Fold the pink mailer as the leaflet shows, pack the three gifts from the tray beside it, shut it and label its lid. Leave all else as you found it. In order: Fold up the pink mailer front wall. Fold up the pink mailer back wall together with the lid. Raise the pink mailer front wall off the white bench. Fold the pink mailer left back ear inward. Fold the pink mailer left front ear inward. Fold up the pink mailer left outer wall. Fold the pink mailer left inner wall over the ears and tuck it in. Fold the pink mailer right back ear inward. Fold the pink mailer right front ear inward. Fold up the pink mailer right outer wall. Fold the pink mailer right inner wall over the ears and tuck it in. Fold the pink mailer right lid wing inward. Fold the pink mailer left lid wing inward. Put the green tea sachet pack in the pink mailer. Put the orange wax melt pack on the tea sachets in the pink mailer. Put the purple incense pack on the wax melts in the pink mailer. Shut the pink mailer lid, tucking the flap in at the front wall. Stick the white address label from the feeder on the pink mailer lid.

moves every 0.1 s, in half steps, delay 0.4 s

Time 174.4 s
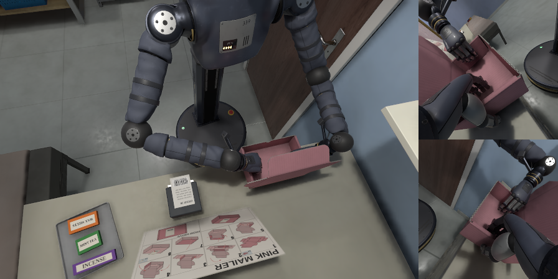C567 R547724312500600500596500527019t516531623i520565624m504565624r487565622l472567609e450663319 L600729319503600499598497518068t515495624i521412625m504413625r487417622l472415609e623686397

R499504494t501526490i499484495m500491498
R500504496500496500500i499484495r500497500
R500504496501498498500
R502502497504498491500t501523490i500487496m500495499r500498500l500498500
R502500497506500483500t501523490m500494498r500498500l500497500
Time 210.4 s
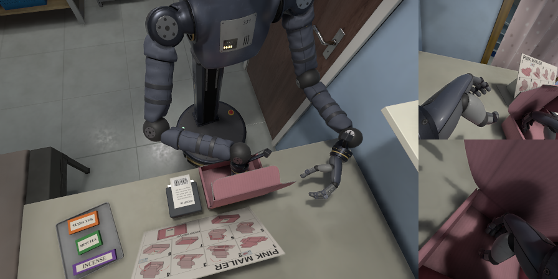C567 R541728294496598520524520405039t515519624i521572625m504575625r487575622l473577609e460683333 L596696286417550475476508597052t515486624i521420626m504419625r487419621l472417609e614691397

Rm499509503 L461506480
L467506488
L478504490
Ri503520501m499508503 L491506492e503500502
Ri504521501
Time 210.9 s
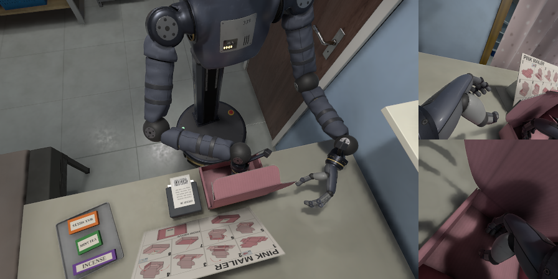C567 R541728294496598520524520405040t515519624i521573625m504576625r487575622l473577609e460683333 L588697278417550475475508597052t515486624i521420626m504419625r487419621l472417609e610690391

hold
Rm499507503 L502504494
L502504489
Ri502518500 L506506480
R493540507510500506500i501515500m499504502 L501504472502500501500
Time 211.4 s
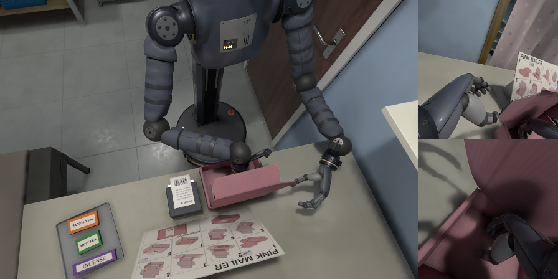C567 R541727294496598520524520405042t515519624i522575626m504577625r487575622l473577609e460683333 L586697278417550474475508597052t515487624i521420626m504419625r487419621l472417609e610690391

Ri500513500 L486504470503502502500e505484477
R491542506i500510501m500502502 L475506477503504502500e510486485
Ri500507501m500502501 L475506498
Ri499505501m501501501 L482506517500500500500
Ri499504500m501501500 L489506528494500498500
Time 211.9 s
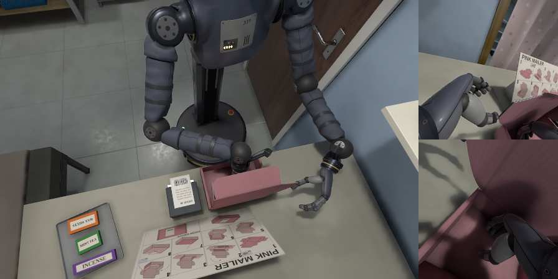C567 R541727293497598519524519405046t515519624i523583626m503578626r487575622l473577609e460683333 L585697275417550475476507597052t514487624i521420626m504419625r487419621l472417609e610688387

Ri499502500m501500500 L489504528489500498500
Ri499501500 L487504527489500498500
Ri499500501 L484506528489500498500t501502500
Ri498500501m500501500 L480508528492500497500t501503500
Ri499500501m500501500 L476508523494500498500t501502500i500501500m500502500r500502500l500502500
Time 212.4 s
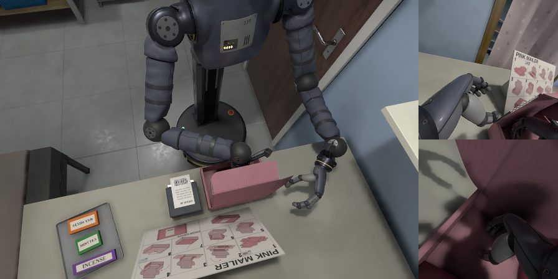C567 R542727293497598518525518405045t515519624i522582626m504577627r487575622l473577609e460683333 L580697280417549474477511597051t514485624i521420626m504419625r487419621l472417609e610691393

Ri499499501 L474510519496500500500t501503500
Ri499499501m501502499 L472510513i500501500
Ri499498501 L476508508t501505501
Ri499498501 L483506504t501506501
Ri499497500 L491506499t501507501
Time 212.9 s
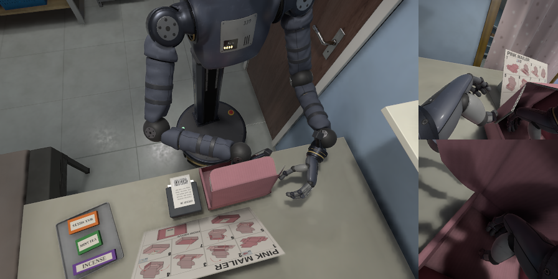C567 R541727293497598518524518405042t515519625i521578626m504574626r487575622l473577609e460683333 L575698288418549470477519595046t515482624i521421626m504421625r487421621l472419609e608696402

Ri499496500m500505500
Lt502506500
Ri499495500
Ri499494501m500506501 Lt501504500i500501500r500501500
Ri500496501 L489504498500500500500t500497500i500502500r500502500l500502500
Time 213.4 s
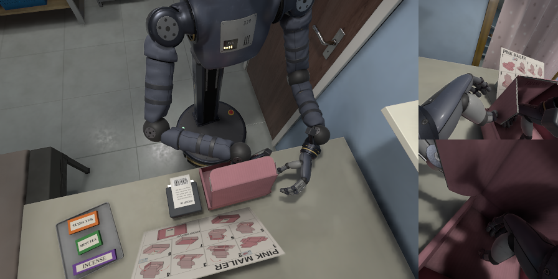C567 R541727293498598518524518405041t515519625i521578625m504572625r487575622l473577609e460684333 L572698289418549470477519595049t515485625i521421626m504421625r487421621l472419609e607697404

L478506505498498499500t500490499i500504499m500502500
Ri501504501m500507501 L470506502500496500500t501485498i500507499m500503499
Ri501508502m500508502 L467504493506498502500t502483497i500508499m500505499r500502500l500502500
Ri501510502m500509502 L469502485509500504500t501496500i500503500m500503500
Ri501511503m500509503 L473502483509500504500t500509502i500498501m500499501r500501500l500501500e497494482
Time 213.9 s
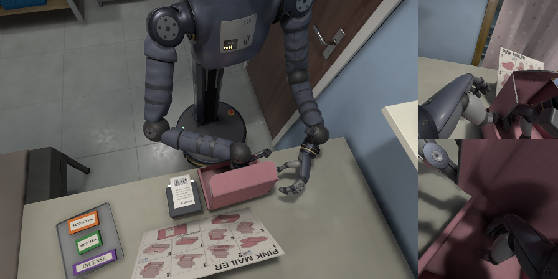C567 R541728293496598519524520405035t515519625i520566624m504572624r487575622l473577609e460684333 L570699290418549470477520595045t514483624i521423625m504422625r487422621l472420609e606698405

Ri501513503m500510503 L470502483509502501500i501496501m500500501r500502500l500502500e505492482
Ri502514503 L469504482507502500500t501508502i501496502r500501500l500501500e504492479
Ri502516502m500510503 L465504480508504503500t501499500i501497501m500501500r500504500l500503500e501492477
Ri503517502m501510503 L467504481508504503500t501491499i501501501m500501500r500505500l500505500e502490475
Ri503517502 L471504482t502483496i501507499m500503499e500492478
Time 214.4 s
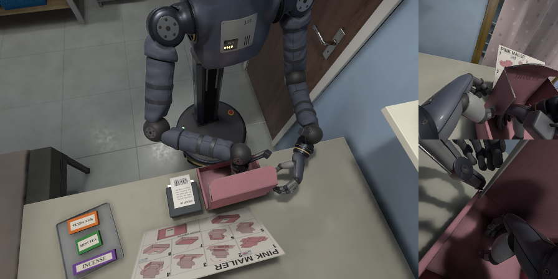C567 R540728293495598520523520405035t515519625i520567624m504572624r487575622l473577609e460683333 L565698289418549471474514596036t514478624i520430624m504425625r487424621l472422609e605697403

Ri503517502 L473504483504504500500t503476493i501512498m500506498r500503500l500504500
Ri503516502m500507504 L470504483504504500500t503480493i501512497m500507498r500503500l500503500
Ri503516502 L465504484t502487496i501509499m500506499r500504500l500503500e497494482
Ri503516501 L462504485i501505500m500504500r500504500l500504500e500492481
Ri502516501 L462502485503506502500m500503500r500504500
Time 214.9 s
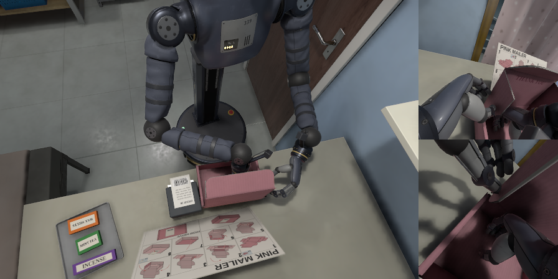C567 R541728293495598520523520405039t515519625i521571625m504576624r487575622l473577609e460683333 L562698286418550472474510596017t516463621i519434623m504429624r487430621l472428609e606695399

L460502484t500495499i501503501m500503500r500504500l501504500
Ri501514501 L460502484e495494482
R487540509m500507502 L459502486503504499500t501493498i501504501m500503500r500502500l500503500e497494482
Ri501513501m501506502 L461502487m500503500r500502500l500502500
Ri501512501 L463504488502506501500t501492497i501505500r500502500l500502500
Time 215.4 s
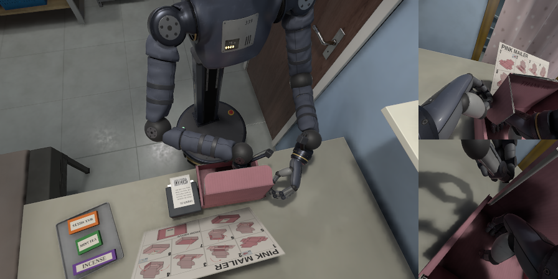C567 R542727293495598519524520405041t515519624i522575625m504575626r487575622l473577609e460683332 L562698283417550473473508596000t517453618i519443621m504436623r487436621l472434609e607694396

Lt501491496i501506499m500503499r500503500l500503500
R495540511i502511501m500505502 L477504492i500507499
L484504495502502501500i500508498m500502500r500502500l500502500
R500540512i502510501m500505502 L489504495
R500540512 L489504495
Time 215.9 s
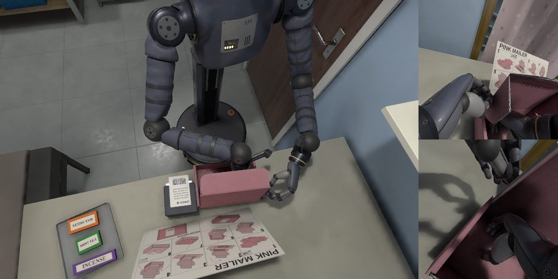C567 R540727293496598519523519405042t515519624i521576625m504576626r487575622l473577609e460683333 L558698281417550475475507597000t515450618i520442623m504440623r487440621l472438609e607693393

Ri502510501m500504501
Ri503509501
hold
Ri503509502
hold
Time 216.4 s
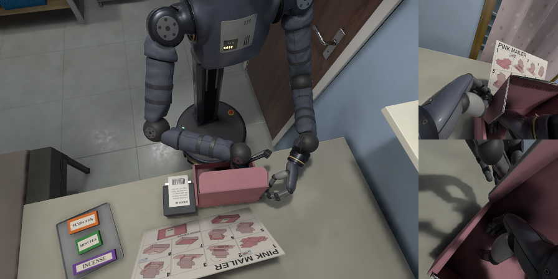C567 R540727293496598519523519405041t515519624i520576625m504575626r487575622l473577609e460683333 L558698282417550475475506597000t515450618i520443623m504442623r487442621l472440609e607693394

R499538513 L489504495
Ri504509502
Rm500504501 L494504494t502499500i500504499m500498500r500497501l500498500
L500504493t501516505i500492502m500488502r500489501l499488501
Rm500503501 L514504490t500532506i501481502m500482502r500479500l499484501
Ri504509501 L526504488t501534506i500482501m500485501r500484500l500481500
Ri504509501m500502501 L537504483t501535503i500484500m500487500r500490499l501487499
L541504477t501530501r500494499l501492499
R498534511 L539504473t501522499
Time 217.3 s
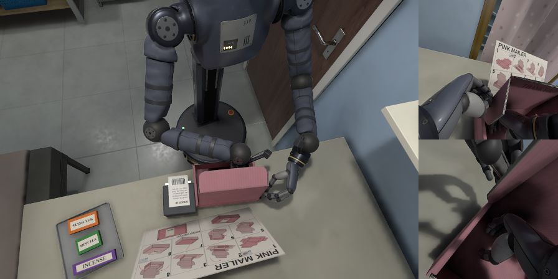C567 R540727292496598519523519405040t515519624i521574626m504575626r487575622l473577609e460683333 L559698281417550475475506597022t514465622i521429626m504427625r487426622l471426611e608692393

R496524507m499503501 L531504477t501513499
R497510501i502511501e503492492 L520504484t501505499
R498492496i502511501 Lt500492501
R482484488505504503500 Lt499488501
R458486485503514502500i500504500m500499499 Lt499489501
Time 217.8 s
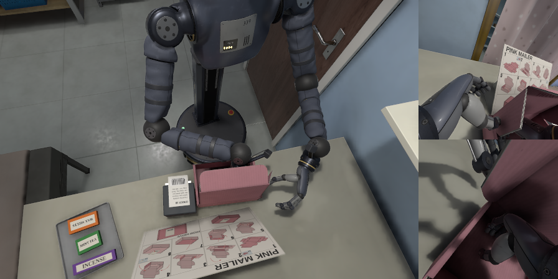C567 R540727293495598521524521405040t515519624i522574626m504575626r487575622l473577609e460683332 L568698276416549476476506597069t516502623i521418625m504418625r487417621l472415610e611689390

R443494485502520501500i497493499m500498499 L500500500
R442502487500518500500i497491499m500498499
R460514488500512500500i498493499
R483524494
R497526498
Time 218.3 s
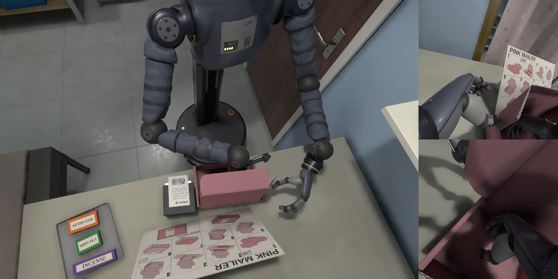C567 R533725290496597524515524404044t515519624i523582626m504576626r487575622l473577609e456681331 L569698276417550476476506597057t515490624i521418625m504418625r487417621l472415610e611689390

R500528500
R500532504
R498536506
R498536506508500503500i501504502m500504501
Ri501506503 L500504496
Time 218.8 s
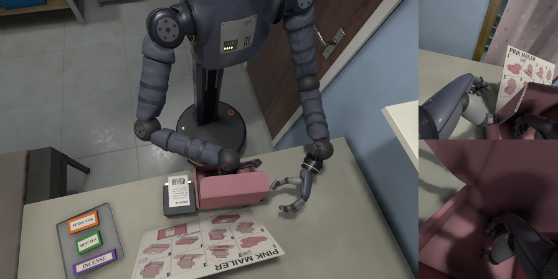C567 R528728288498597522510522403038t515519624i521572624m504572625r487575622l473577609e452682333 L569698276417550476475506597056t515488624i521418625m504418625r487417621l472415610e611688390

Ri501507503m500506502
Ri501509503m500508502
hold
Ri502511503m500510502
Ri502512503 Lt500501500
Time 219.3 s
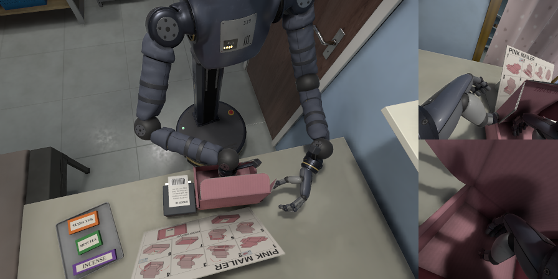C567 R528728287499598521509520403035t515519625i520569624m504570625r487575622l473577609e452682334 L569698276417550476476506597055t515488624i521418625m504418625r487417621l472415610e611688390

Ri502513502m500511502 L500504496
R499538509i502514502
Ri502515502m500511502
Ri502515502m500511502 Lt501502500
Ri502516502m500512502
Ri502517502 L497506493500504500500
Rm500512502 L488506497495516497500
Ri502518502m500512502 L477506499492524497500
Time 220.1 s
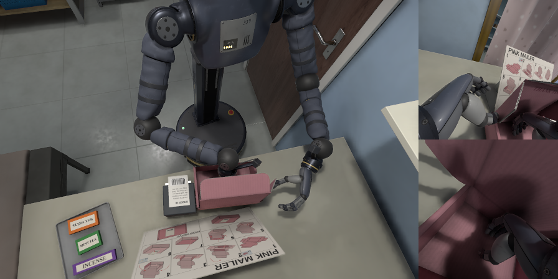C567 R528728287499598520509520403037t515519625i521570625m504572625r487575622l473577609e452682334 L568697277417550476476506597055t515488624i521418625m504418625r487417621l472415610e611689390

Rm500512502 L470506502496518500500t500501500
Ri503519501 L467506503500508500500
Rm499511502 L465506499504504500500
Ri502519501 L466506494506502502500t500499500i500501500l500501500
L468504491506500502500m500501500
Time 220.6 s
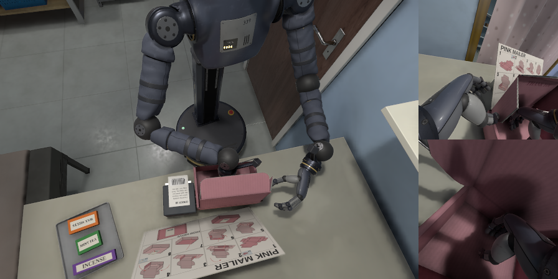C567 R528728288499598520509520403039t515519625i521572625m504575625r487575622l473577609e452682334 L563698278415550485488511599056t515489624i521418625m504418625r487417621l472415610e610688388

Rm499509502 L473504490m500500501r500502500l500502500
Ri502519501 L476504489t501495500i500503500m500502500
L479506489503500499500t502489500i500505500m500503500r500504500l500504500
Rm499508503 L483506489t502481498i500510499m500506499
Ri503520501 L489506488t502483497i500509499m500506499r500505500l500505500
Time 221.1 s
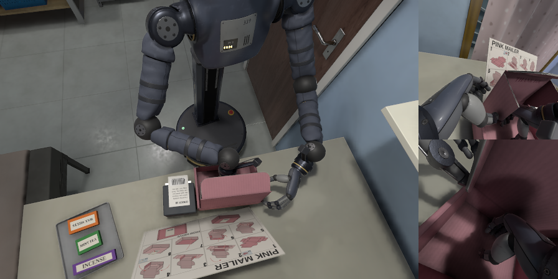C567 R528728288499598520510520403040t515519624i521573625m504576625r487575622l473577609e452682334 L555698279414550487489507599054t514488624i521419625m504418625r487418621l472416610e607688386

Rm499507503 L489506488t501486497i500508499m500506499r500507500l500506500
L489506488t501496499i500505499m500503500
Rm499507503 L489506488t501499500i500505499m500501500
Ri503521501 L490504489t501493499i500509499m500505500r500505500l500505500
Rm499506503 L490504489t502489498i500510499
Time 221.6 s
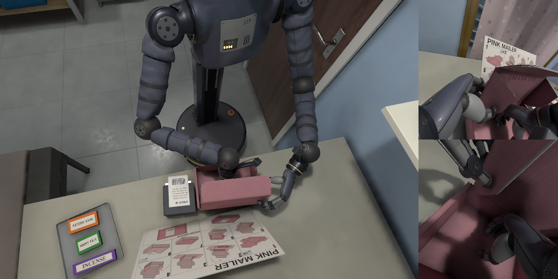C567 R528727288499598520510520403040t515519624i521573625m504576625r487575622l473577609e452682334 L551698278414550488490507599030t515471623i521427625m504425624r487425621l472423610e605688385

L490504489t502487496i500509498m500506499r500505500l500505500
Ri503522501 L490506489t502486496i500510498m500506499r500505500l500505500
Rm499506503 L493506488t502488496i500510497m500505499
L495504490i500510498m500504500r500503500l500503500
Ri503523500m499505503 L496504488t501495499m500503500r500503500l501503500
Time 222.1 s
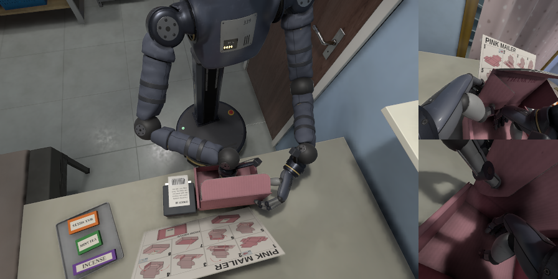C567 R528727288499598520510520403040t515519624i521573625m504576625r487575622l473577609e452682334 L548698277414550488489507599015t515463621i520435624m504433624r487433621l472431610e604688384

L496504488t500498500i500505499
L493504488t501495499i500506499
L493504488t501491497i500506498m500501500
Rm499505502 L493504488t502490496i500507498
Lt502488496i500510497m500504499r500503500l500503500
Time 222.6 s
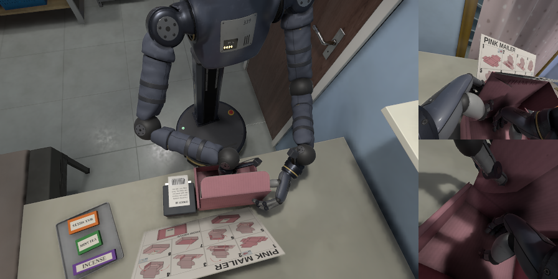C567 R529727288499598520510520403041t515519624i521575626m504575626r487575622l473577609e452682334 L548698276414550487489507599005t515460621i521441623m504438623r487438621l473436610e603688383

L494506491
Ri502519500 Li499511497m500504499r500503500l500503500
Lt502487495i499511496m500504499r500503499
Li499512496l500502500
Ri502518500m500504501 Lt503486495m500504499r501503499
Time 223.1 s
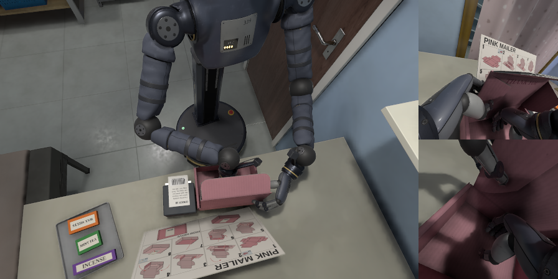C567 R529727288499598520510520402041t515519624i521576626m503575626r487575622l473577609e452682334 L548698275414550487489507599003t515459621i520441624m504440624r487440622l473440610e602687382

hold
hold
Ri502517500
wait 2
R497524505508498503500i501516501m501504502 L496506495m500505498
R501510503505498503500 L501506498500498500500
R504502500503496502500m501502501 L506506502500496500500
R511494502502496501500i501512500 L513506506501496498500i500512496r500503499l500502499
R516496508500492500500i500507500m500498499 L519504515503492499500e526502519
R520498513500490500500i499495500m499497499e506494494 L524504522503490499500e531506529
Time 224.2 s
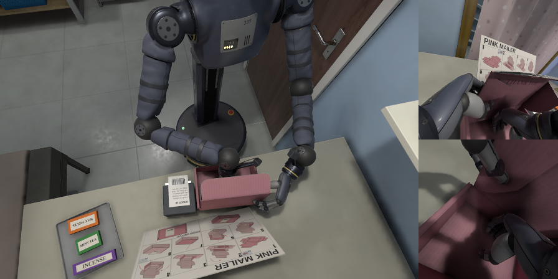C567 R528727288499598520510520403043t515519624i522578626m504577626r487575622l473577609e452682334 L548697275414550487489507599003t515459622i520442624m504441624r488441621l473441610e603688382

R521500516500488500500i499487500m499497499 L528504527500488500500t502484494m501506498e524512537
R521498516501488498500i499487499 L527504529500488500500
R521500519503486499500i500491499 L527504529501486498500
R521500516502486501500 L526504526501486498500
R519502515500490500500 L524504522500490500500i500513495m500506497
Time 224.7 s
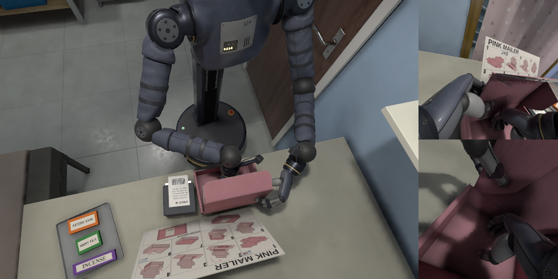C567 R532726290497598519518519403045t515519624i521583626m504575626r487575622l473577609e453682333 L552698279416550481482507598003t515460622i520442624m504442624r488442621l473443609e608690389

R516502513500492500500 L519504519500492500500
R507506507 L511504512
R502508501
R500516500
R500520500
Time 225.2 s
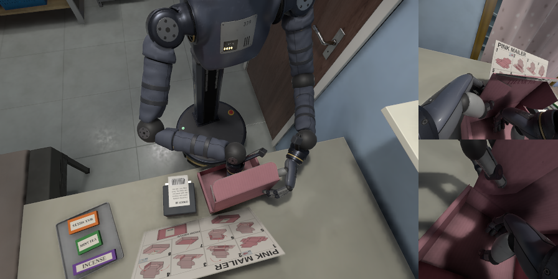C567 R537726294495598520528520406040t515519625i521574625m504575625r487575622l473577609e456682332 L558698285418550472471507596003t516460623i521442624m505442624r488442621l473443609e610694398

R500524500500500500500
R499530502i500502501
R497532505
R496534507i500506502m501505502
Ri500508502m501506502
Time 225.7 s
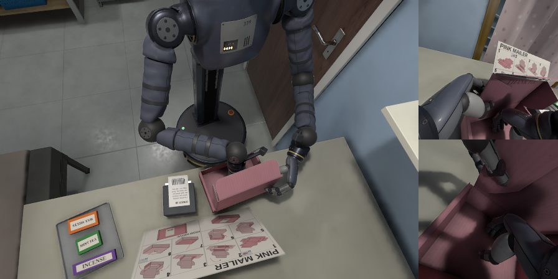C567 R538728294496598519528519406038t515519625i521572625m504573625r487575622l473577609e456683333 L559698286419551471471507595003t516460623i521443624m504442624r488442621l473443609e610694399

Ri500509502m501507502 Li499512496m500507497
Ri500511503m500508503
Ri501512503m500509503
Ri501513503 Lt501485495
Ri501514503m500509503 L500504496502498501500t501488496i500510496m500506497
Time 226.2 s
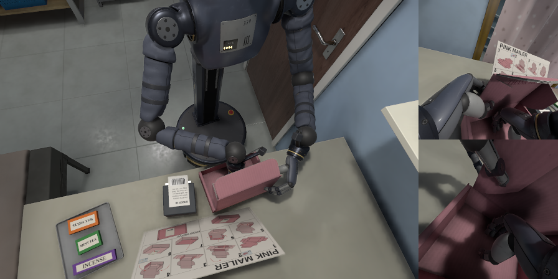C567 R538728293497599516528516406035t515519625i521569624m504571624r487575622l473577609e456683334 L559698286419551471471507595003t516460623i521443625m504442624r488442621l473443609e610694399

R496536507i501515502m500510503 Lt500492498i500507498m500504498r500501499
L502506497502498501500t500497499i500502499m500501499r500501500
Ri502516502 L502506497502496501500t500500499i500499500m500499500r500499500
Ri502517502m500511503 Lt500501499i500498500m500498500r500498500l500498500
Ri502518502 Lt500499500i499500500m501500500r500500499l500499500
Ri502519502m499511503 L503504492500496500500t501500500i500499500m500499500r500499500l500499500
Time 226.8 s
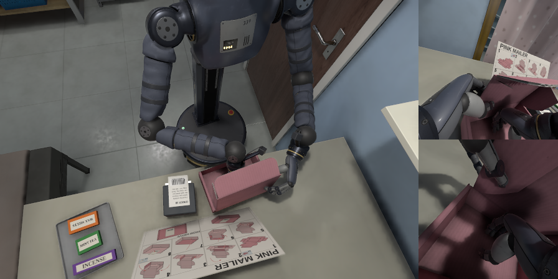C567 R538728294497599516528516405036t515519625i520570625m504572625r487575622l473577609e456683334 L559698286419550470470507595004t515461623i521443625m504442624r488442621l473443609e609694399

Ri502519501 L503504492t500504500i500496500m500496500r500495500l499495500
Ri502520501m499511503 L502504494502496501500t500510500i500492500m500491500r500494500l500493500
Ri502520501 L503504495i500494500m500495501r500496500l500492500
Ri503521501m499511503 L505504496t500512501i500492500m500494501r500494500l500491500
L508504495500498500500t501510500i500496500r500495500
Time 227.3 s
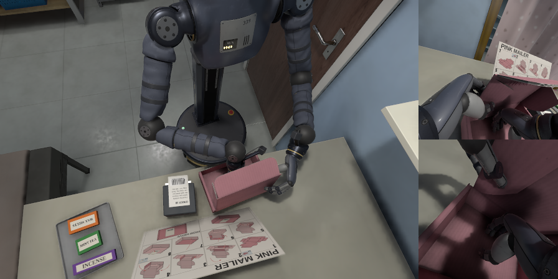C567 R538728294497599516528516405037t515519625i520571625m504573625r487575622l473577609e456683334 L559698286420550468467507594009t515464623i520440625m504439625r488439621l473440609e608695400

Ri503521501 L509504497t501510500i500496500m500495500r500494500l500494500
L512506500t501508500i500497500m500496500r500495500l500495500
Ri503521501 L512506500t501507500i500496500m500496500r500495500l500495500
Ri503522500 L512506500t500506500i500495500m500495500r500495500l500495500
L512504500t500504500r500496500
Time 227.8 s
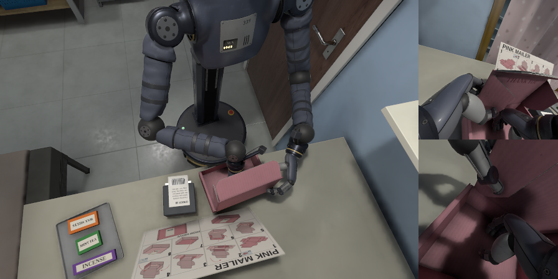C567 R538728294497599516529516406039t515519624i520572625m504575625r487575622l473577609e456683334 L560698287420550466465507593036t515480624i520429625m504430625r488430621l473428609e608696402

Ri504521500 L512504500t500501500i500495500m500495500r500495500l500496500
Ri503517500m499507502 L515504503t500498501l500497500
Ri502513500m499506502 L521506504t500499501i500496500m500496500r500496500l500496500
Ri501508501m499505502 L531506503t500499500
Ri500505501m499504502 L536504504
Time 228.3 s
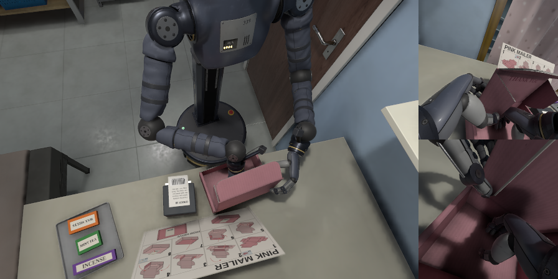C567 R539727294497599515529515405045t515519624i522581625m504578626r487575622l473577609e456683334 L563698289420550466465507593052t515490624i521422625m504422625r488422621l473420609e610696404

Ri500503501m500503502 L537504502
R492538505i500502501m500502502 L537504502t500495500i500504500m500505500r500504500l500505500
R492526502i500500501m500502501 L542504508500500496500t500494500i500505500r500505500
R492510502t500497500i499502500m500505501r500503500l500503500 L543502518499498490500i500505500m500505500r500505500l500505500
R485480509504494505500i499501500 L522502533497496482500t500499500i500501500m500501500r500504500l500503500
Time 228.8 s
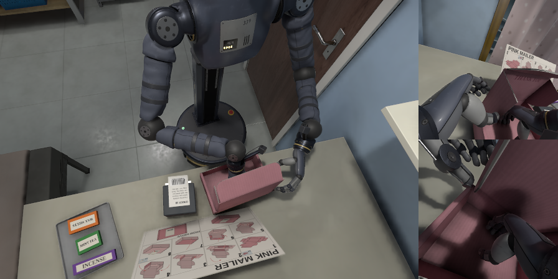C567 R539727294498599514529514405047t515519624i522584626m503578626r487575622l473577609e455683334 L569698292420550466465507593055t515488624i521419625m504418625r487418621l473416609e616694407

R475446520495488504500t500496500m500506500r500504500l500504500 L496500543494496472500t500494499i500503499m500502499
R468416527485490497500i499497500m501500499r500503500 L482496550493496467500t500498500i500502500m500502500
R461412534480496494500t500493500i499500499m501502498r500507500l500507500e445476500 L480494554491494466500t500496500i500503500m500502500
R452428545484500495500t500493500i500502499m500503499r500507500l500505500e438476508 L481498552493494467500t500501500i500500501
R442444553491500496500i500502499m500503499 L485502550493494467500t500496500i500502500m500501500r500506500l500506500
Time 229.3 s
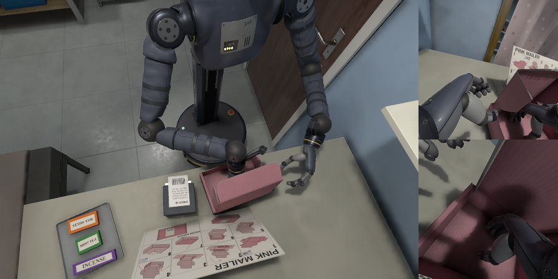C567 R537724295496599515532516406051t515517624i522585626m503582627r487577622l473580609e452682333 L578699297426557464464512593044t515483624i521424625m504424625r488424621l473422609e620693416

R428458546i500501500l500502500 L491504547491494466500t500498500i500503500m500503500r500503500l500504500
R418466531498500499500 L495504544491494466500t500497500i500505500m500505500r500505500l500505500
R414478497498500499500 L501504543491494466500t500497500i501505500m500505500r500504500l500504500
R413488468 L506506542490494467500i501504500m500504500
R413494451 L513508539488494466500t500499500i500501500m499500500
